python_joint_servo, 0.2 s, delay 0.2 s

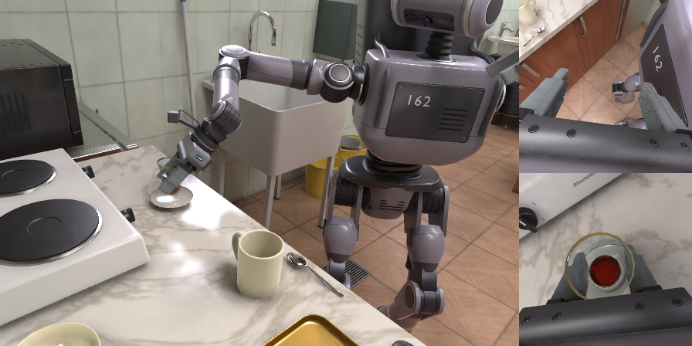R joints 46 99 -58 106 -132 72 90, 369 -658 56, 25 -63 -73, -93 -36 0, 48. L joints 92 31 -36 113 -59 90 -6, 288 55 352, -8 -73 -67, -98 19 -9, 94. Torso joints 347. Camera 1134 -409 503, -88 -3 -46, -7 100 7
right.servo_j([0.802, 1.723, -1.018, 1.845, -2.298, 1.252, 1.572])
right.gripper.move(0.048)
left.servo_j([1.605, 0.537, -0.628, 1.969, -1.035, 1.579, -0.110])
left.gripper.move(0.094)
torso.move(0.347)

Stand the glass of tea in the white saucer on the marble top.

right.servo_j([0.796, 1.721, -1.026, 1.848, -2.306, 1.245, 1.584])
right.gripper.move(0.044)
